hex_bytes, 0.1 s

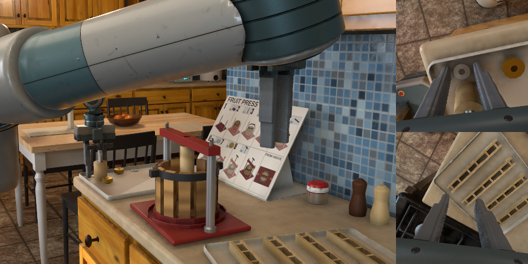R 135 155 795, 0 100 0, 58 0 81, 44. L -343 427 1538, 0 100 0, 89 0 46, 40. Base. Camera 443, 0 18 98, 100 -1 0

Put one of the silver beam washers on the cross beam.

800800800800800800A818097FA7F6800800800D23800800800
